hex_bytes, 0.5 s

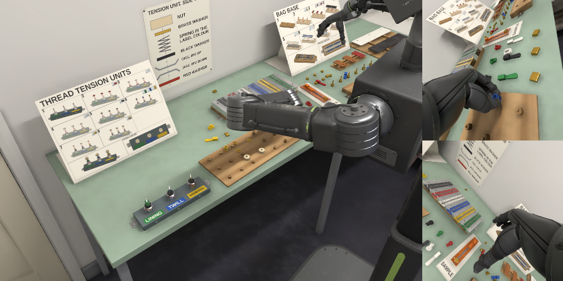R 420 642 1304, 0 100 0, -72 0 69, 81, tips 13 -10 103, 18 89 104, 3 90 105, -11 90 102, -24 88 86. L 260 908 1128, 0 100 0, -16 0 -99, 5, tips 13 -30 104, 21 -48 106, 5 -47 105, -8 -35 50, -18 -34 46. Base. Camera 933, -3 65 76, 100 4 0

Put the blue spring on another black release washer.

8008008008008008000008008008008008008008008008008008008008008008007DC82D6B17FB8007C8FFF800800800800800800800800800800800800800800800800800800
